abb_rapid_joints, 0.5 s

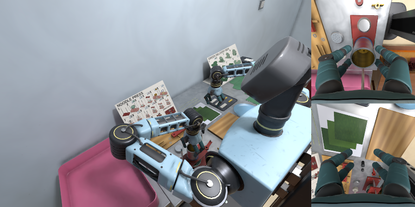R joints 104 68 -106 111 -87 85 30, 442 -299 176, 0 0 -100, -98 -22 0, 46, tips 18 -31 131, 19 31 131, -19 31 131, -19 -31 131. L joints 104 28 -106 131 -87 76 -79, 300 51 155, 1 2 -100, -100 0 -1, 52, tips 19 35 131, 19 -34 131, -19 -35 131, -19 36 131. Torso joints 692. Base. Camera -33 374 832, 71 -36 -61, -56 -81 -17
T_ROB_R: MoveAbsJ [103.6,68.2,-106.0,111.1,-86.6,84.9,29.5], vmax, fine, tool0;
T_ROB_R: g_MoveTo 46.3;
T_ROB_R: Set_thumb [18.4,-31.3,131.0];
T_ROB_R: Set_index [18.6,31.2,131.1];
T_ROB_R: Set_middle [-18.6,30.9,131.1];
T_ROB_R: Set_ring [-18.6,-31.2,130.8];
T_ROB_L: MoveAbsJ [104.4,28.3,-106.4,130.8,-87.1,75.8,-79.5], vmax, fine, tool0;
T_ROB_L: g_MoveTo 52.4;
T_ROB_L: Set_thumb [19.0,34.8,130.5];
T_ROB_L: Set_index [18.6,-33.8,131.1];
T_ROB_L: Set_middle [-18.6,-35.1,131.2];
T_ROB_L: Set_ring [-18.6,35.8,131.0];
Set_torso [691.6];
Set_base [0.0,0.0,0.0];

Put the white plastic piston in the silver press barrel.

T_ROB_R: g_MoveTo 46.6;
T_ROB_R: Set_thumb [18.2,-31.7,130.5];
T_ROB_R: Set_index [18.6,31.6,131.2];
T_ROB_R: Set_middle [-18.6,30.8,131.2];
T_ROB_R: Set_ring [-18.6,-30.9,130.8];
T_ROB_L: MoveAbsJ [106.1,29.2,-104.1,131.1,-84.0,77.5,-80.2], vmax, fine, tool0;
T_ROB_L: g_MoveTo 57.1;
T_ROB_L: Set_thumb [19.0,35.0,131.0];
T_ROB_L: Set_index [18.6,-34.8,131.1];
T_ROB_L: Set_middle [-18.6,-34.9,131.2];
T_ROB_L: Set_ring [-18.6,34.5,131.0];
Set_base [0.1,-0.1,0.0];
